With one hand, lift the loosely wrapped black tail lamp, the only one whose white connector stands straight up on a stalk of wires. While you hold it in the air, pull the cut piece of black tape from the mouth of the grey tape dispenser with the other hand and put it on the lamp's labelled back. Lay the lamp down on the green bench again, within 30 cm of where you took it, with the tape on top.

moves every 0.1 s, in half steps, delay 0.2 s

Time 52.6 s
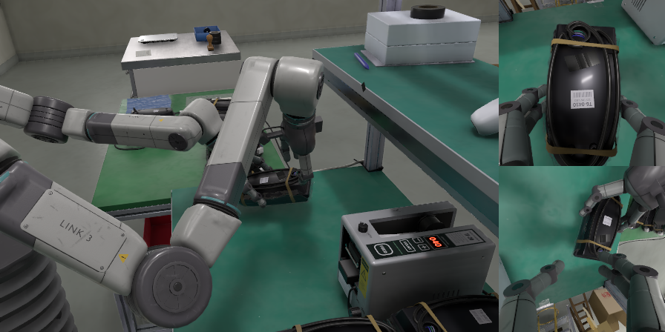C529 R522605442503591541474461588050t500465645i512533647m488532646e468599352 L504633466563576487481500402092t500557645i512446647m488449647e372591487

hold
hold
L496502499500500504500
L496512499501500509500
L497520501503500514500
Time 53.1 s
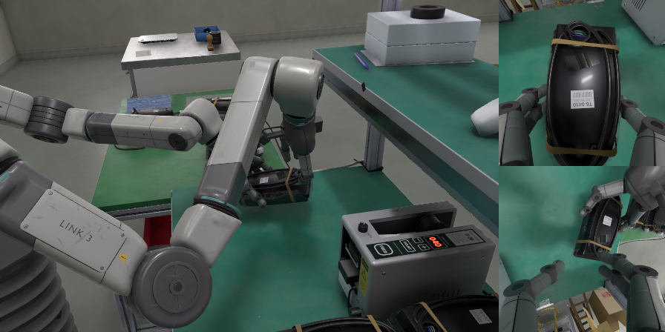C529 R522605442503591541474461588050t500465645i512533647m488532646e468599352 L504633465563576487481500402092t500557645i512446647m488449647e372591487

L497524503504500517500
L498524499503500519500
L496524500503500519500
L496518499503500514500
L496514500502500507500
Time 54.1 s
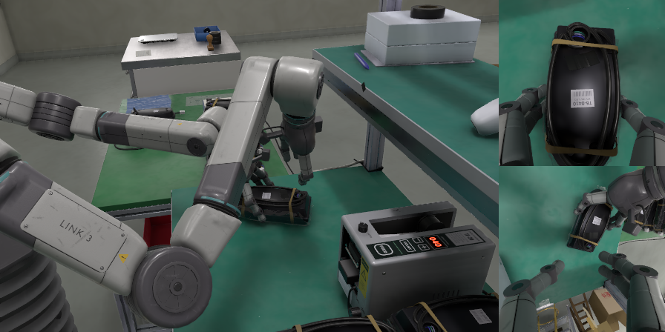C529 R522605442503591541474461588050t500465645i512533647m488532646e468599352 L504644465547587490480500402092t500557645i512446647m488449647e380586479

hold
hold
hold
L497498501t500484501i500512501m500510500
Lt500501500i500500501m500500501
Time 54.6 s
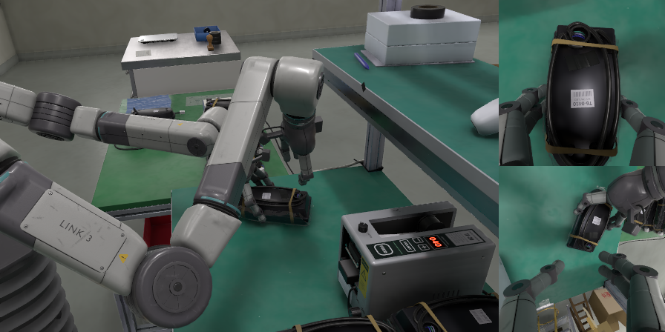C529 R522605442503591541474461588050t500465645i512533647m488532646e468599352 L504644465547588490480500402092t500557645i512446647m488449647e380586479

Li500499500m500499500
Lt500501500i500499500m500499500
Lt500501500i500498500m500499500
Lt500502500i500498500m500498500
Lt500507500i500492500m500491500
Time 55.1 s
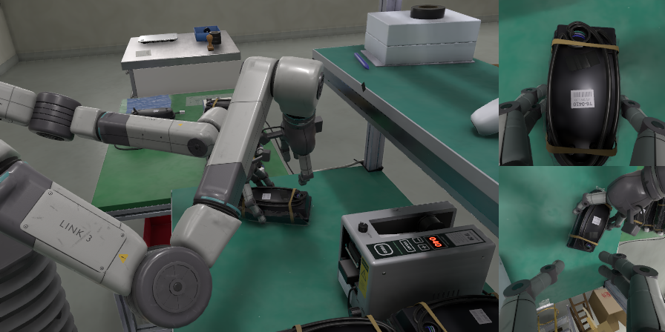C529 R522605442503591541474461588050t500465645i512533647m488532646e468599352 L504645466547588490480500402097t500559645i512444647m488447647e380586479

Lt500507500i500492500m500488500
Lt500504500m500492499
hold
hold
hold
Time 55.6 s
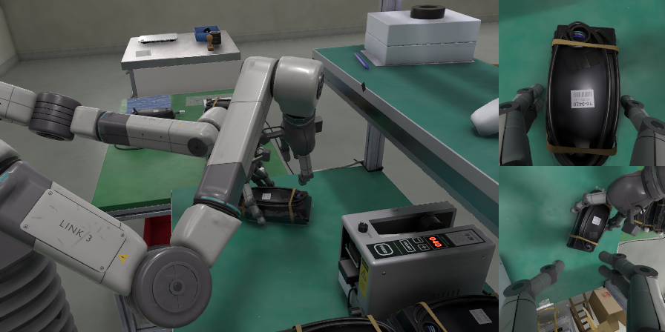C529 R522605442503591541474461588050t500465645i512533647m488532646e468599352 L504645466547588490480499402114t500566645i512435647m488436647e380586479

L496490499
L496480499
L494466500
L491452501
L488436504e499482523
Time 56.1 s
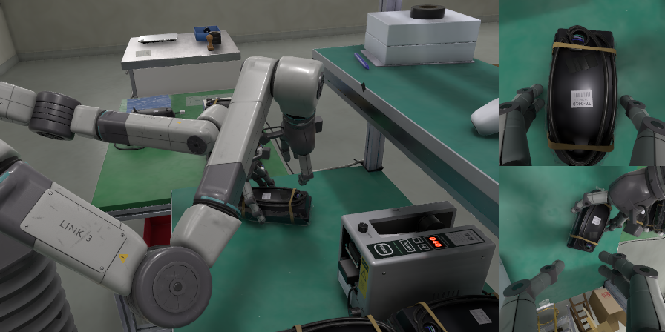C529 R522605442503591541474461588050t500465645i512533647m488532646e468599352 L504642465547588490480499402114t500566645i512435647m488436646e380586479

L483418504e497478531
L477412504e494480532
L475416503e495484528
L479428505e498484523
L484442502
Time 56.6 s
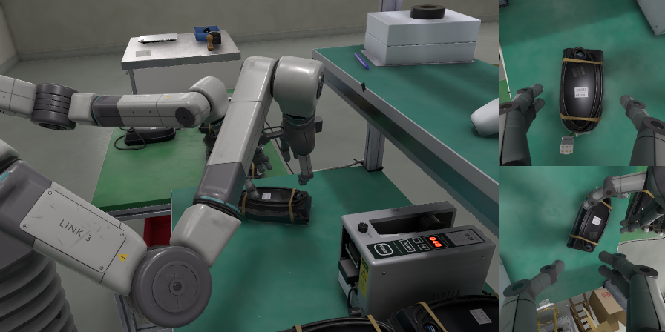C529 R522605442503591541474461588050t500465645i512533647m488532646e468599352 L501624466548587490481500402114t500566645i512435647m488436646e378583487

L489462500
L492480499
hold
hold
L497498501
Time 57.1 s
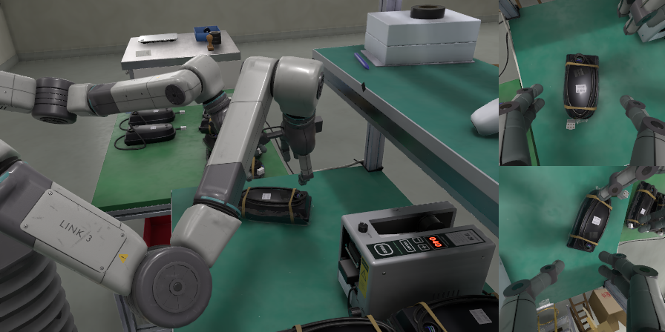C529 R522605442503591541474461588050t500465645i512533647m488532646e468599352 L498614467547587490480500402114t500566645i512435647m488436646e377580491

hold
hold
hold
hold
hold
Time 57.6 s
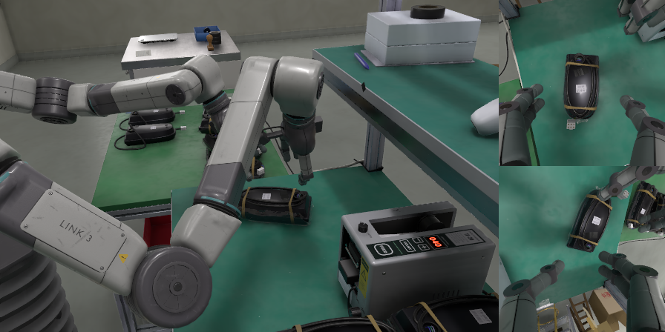C529 R522605442503591541474461588050t500465645i512533647m488532646e468599352 L498614467547588490480499402114t500566645i512435647m488436646e377580491

hold
hold
hold
hold
hold
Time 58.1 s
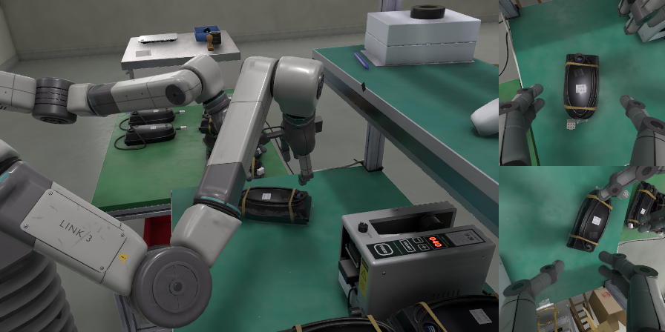C529 R522605442503591541474461588050t500465645i512533647m488532646e468599352 L498614467547588490480499402114t500566645i512435647m488436646e377580491

hold
hold
hold
hold
